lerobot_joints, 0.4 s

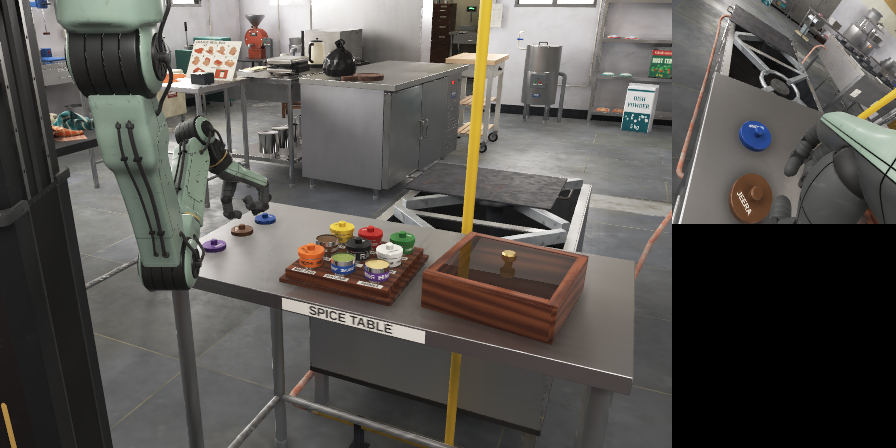R joints -86 13 115 -31 -104 42, 207 497 45, 0 0 -100, 87 49 0, 14, tips 22 33 128, 23 80 130, 8 52 89, -13 48 79. Torso joints 613. Base. Camera 331 -898 558, 7 93 -36, 100 -7 0
{"j1.pos": -86.0, "j2.pos": 13.3, "j3.pos": 115.4, "j4.pos": -31.3, "j5.pos": -104.0, "j6.pos": 42.0, "grip.pos": 12, "thumb_x.pos": 22.0, "thumb_y.pos": 32.9, "thumb_z.pos": 128.3, "index_x.pos": 23.2, "index_y.pos": 80.1, "index_z.pos": 130.3, "middle_x.pos": 7.7, "middle_y.pos": 52.3, "middle_z.pos": 89.4, "ring_x.pos": -13.3, "ring_y.pos": 48.0, "ring_z.pos": 79.5, "t1.pos": 613.3, "forward.pos": 0.0, "left.pos": 0.0, "turn_left.pos": 0.0}

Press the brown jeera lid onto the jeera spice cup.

{"j1.pos": -87.8, "j2.pos": 13.5, "j3.pos": 112.5, "j4.pos": -31.4, "j5.pos": -102.3, "j6.pos": 44.9, "grip.pos": 12, "thumb_x.pos": 22.1, "thumb_y.pos": 32.9, "thumb_z.pos": 128.3, "index_x.pos": 22.5, "index_y.pos": 79.5, "index_z.pos": 130.1, "middle_x.pos": 7.6, "middle_y.pos": 52.4, "middle_z.pos": 89.3, "ring_x.pos": -13.3, "ring_y.pos": 47.9, "ring_z.pos": 79.6, "t1.pos": 613.3, "forward.pos": 0.2, "left.pos": 0.0, "turn_left.pos": 0.0}
